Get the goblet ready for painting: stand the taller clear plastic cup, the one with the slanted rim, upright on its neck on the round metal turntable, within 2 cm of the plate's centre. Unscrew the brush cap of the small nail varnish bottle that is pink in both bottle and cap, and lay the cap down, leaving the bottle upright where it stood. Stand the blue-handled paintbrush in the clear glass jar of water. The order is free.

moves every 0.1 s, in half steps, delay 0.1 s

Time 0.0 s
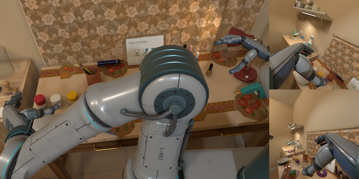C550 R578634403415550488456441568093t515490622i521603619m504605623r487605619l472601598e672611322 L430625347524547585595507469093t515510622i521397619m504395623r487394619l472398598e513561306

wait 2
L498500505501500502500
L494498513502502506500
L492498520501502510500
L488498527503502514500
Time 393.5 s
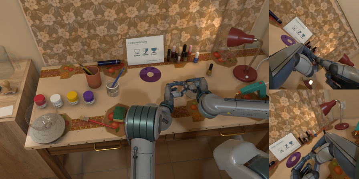C550 R556691424438550561571502570000t515539621i516562622m506535585r491531576l482532568e645653345 L555698425589502546546498411011t515467621i524442622m505440623r492471564l483469556e505632334

Rt501508497m500498496r500499496l501499496
Rm501498496r500499496l501499496
Rt501506498i501494499l501500498
Rt500502499i500498500m500500501r500500501l500501501
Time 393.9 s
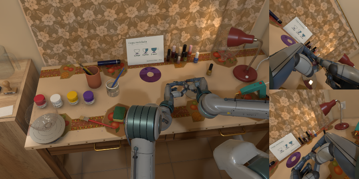C550 R556691424438550561571502570000t516539621i516562622m506534581r492530572l483530562e645653345 L555698425589502546546498411011t515467621i524442622m505440623r492471564l483469556e505632334

Rt500499500i500501500m499501502r500501502
Rt500497500i500503500l500500502
Rt500498500
Rl500500501
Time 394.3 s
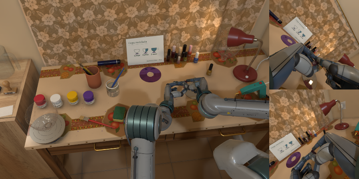C550 R556691424438550561571502570000t515537621i516563622m506534582r492530573l483531563e645653345 L555698425589502546546498411011t515467621i524442622m505440623r492471564l483469556e505632334

Rt500497500i500499500r500500501l500500501
Rt500493500i500499500m500501502r500500502l500500503
Ri499501500m500501503r500501503l499501504
R502500499i499503501r500501503l499501504
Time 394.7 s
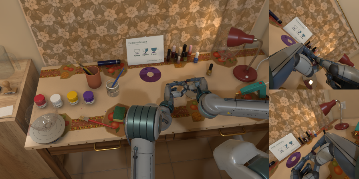C550 R556691424438550561571502570001t515533621i516564622m506535583r492530574l483531565e645653345 L555698425589502546546498411011t515467621i524442622m505440623r492471564l483469556e505632334

R504500499t499498501m500501502l499501504
Rm500501502l500501503
Rt500499500
hold
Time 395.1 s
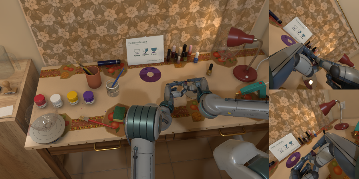C550 R556691424438550561571502570007t515529622i515567623m506536586r492531578l482532569e646653345 L555698425589502546546498411011t515467621i524442622m505440623r492471564l483469556e505632334

hold
Rt500505500i501495499
Rt500504500
Rt500504501i500497500
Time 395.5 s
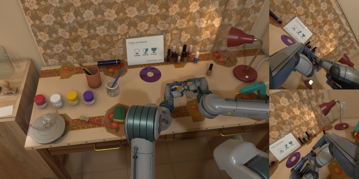C550 R556691424438550561571502570006t515529622i515565623m506536587r492531578l482532570e646653345 L555698425589502546546498411011t515467621i524442622m505440623r492471564l483469556e505632334

Rt500504500i500502500
Rt500504500
Rt500505500i500498500
Rt500504500i501496499
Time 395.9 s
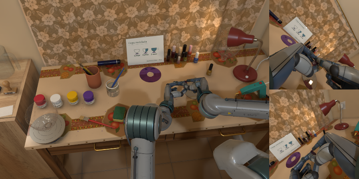C550 R556691424438550561571502570000t515535622i516564623m506536587r492531578l482532570e646653345 L555698425589502546546498411011t515467621i524442622m505440623r492471564l483469556e505632334

Rt500504500i501495499
Rt500500499i500501500
Rt500505498i500497500m500500499
Rt501509496i501492498m501498496r500499496l501500497
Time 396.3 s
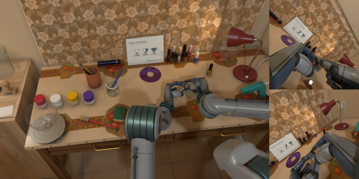C550 R556691424438550561571502570000t515537622i516562622m506536587r492531578l482532570e646653345 L555698425589502546546498411011t515467621i524442622m505440623r492471564l483469556e505632334

Rt501512495i501489497l501499496
Rt501511496m500498496r500499496l502499496
Rm500498496r500499496l502499496
Rm500498496r500499496l501500496
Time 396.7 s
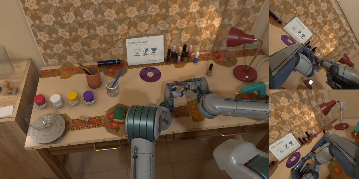C550 R556691424438550561571502570000t515538621i516560622m507535583r492531574l483531566e646653345 L555698425589502546546498411011t515467621i524442622m505440623r492471564l483469556e505632334

Rm500499496r500499496l501499496
Rm500499496r500499496l501499496
Rm500499496r500499496 Lt502482494i498508498
Rm500499496r500499496l500500498 Lt502488496i499503499m500504498r500500502l501500503
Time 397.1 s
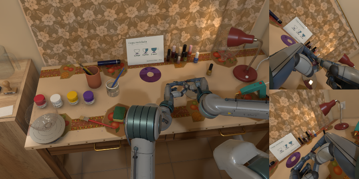C550 R556691424438550561571502570000t515538621i516560622m506533579r492529570l484530561e646653345 L555698425589502546546498411011t515467621i524442622m505440623r492471564l483469556e505632334

Rm500499496r500499496 Lt501500499i500494501m501495500r500499506l501501507
Rm500499496r500500496l500501499 Lt500509500i501486501m501489500r500500509l500499509
Rm501499496l500501499 Lt500510501i501485501m501489500r499498510l499498511
Rt501507498i501494499 Lt500509501i500492500
